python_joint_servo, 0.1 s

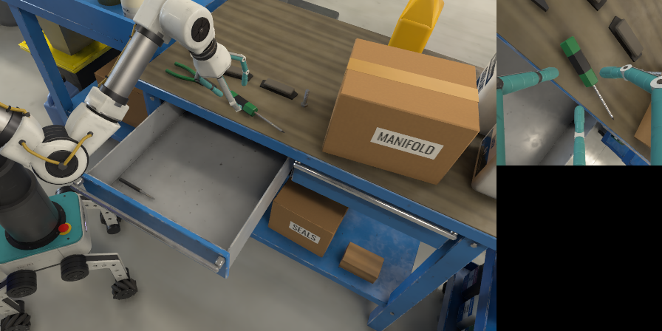R joints 33 13 -21 103 26 -100 63, 677 -142 257, 42 20 -88, 77 -59 23, 66, tips 0 -39 200, 34 19 200, -34 20 200. Torso joints 420. Base. Camera 413 -845 904, 26 56 -78, 93 -35 6
arm.servo_j([0.583, 0.225, -0.371, 1.796, 0.452, -1.740, 1.103])
arm.gripper.move(0.066)
arm.move_thumb(0.000, -0.039, 0.200)
arm.move_index(0.034, 0.019, 0.200)
arm.move_middle(-0.034, 0.020, 0.200)
torso.move(0.420)
base.move(0.000, 0.000, 0.000)

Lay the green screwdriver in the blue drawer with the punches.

arm.servo_j([0.585, 0.221, -0.376, 1.784, 0.444, -1.724, 1.104])
arm.move_thumb(0.000, -0.040, 0.200)
